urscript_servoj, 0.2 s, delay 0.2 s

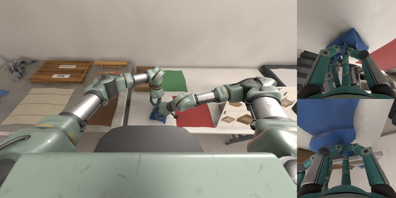R joints 72 38 -115 118 52 -42 -13, 389 -46 865, 15 53 -84, -60 72 34, 4, tips 0 -13 148, 10 4 147, -6 1 148. L joints 67 0 -89 64 -127 101 -1, 455 -64 865, -27 -7 -96, 81 -55 -19, 4, tips 0 3 146, 10 -10 147, -10 -9 147. Torso joints 472. Base. Head 0 57. Camera 97 -1 1494, 54 0 -84, 0 -100 0
servoj([1.2506, 0.6610, -2.0136, 2.0662, 0.9066, -0.7259, -0.2256]) # right
rq_move(249) # right
set_thumb([0.000, -0.013, 0.148]) # right
set_index([0.010, 0.004, 0.147]) # right
set_middle([-0.006, 0.001, 0.148]) # right
servoj([1.1607, 0.0054, -1.5584, 1.1228, -2.2193, 1.7568, -0.0149]) # left
rq_move(247) # left
set_thumb([0.000, 0.003, 0.146]) # left
set_index([0.010, -0.010, 0.147]) # left
set_middle([-0.010, -0.009, 0.147]) # left
set_torso([0.472])
set_base([0.000, 0.000, 0.0000])
set_head([-0.0014, 0.9939])

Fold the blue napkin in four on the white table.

servoj([1.3579, 0.4456, -2.0336, 2.0240, 1.0928, -0.9474, -0.0754]) # right
rq_move(247) # right
set_thumb([0.000, 0.002, 0.140]) # right
set_index([-0.009, -0.005, 0.135]) # right
set_middle([0.015, -0.009, 0.134]) # right
servoj([1.1428, 0.1618, -1.4762, 1.2461, -2.1955, 1.7408, -0.0800]) # left
rq_move(255) # left
set_thumb([0.000, -0.010, 0.139]) # left
set_index([-0.007, 0.005, 0.136]) # left
set_middle([0.004, 0.003, 0.137]) # left
set_base([0.000, 0.000, 0.0001])
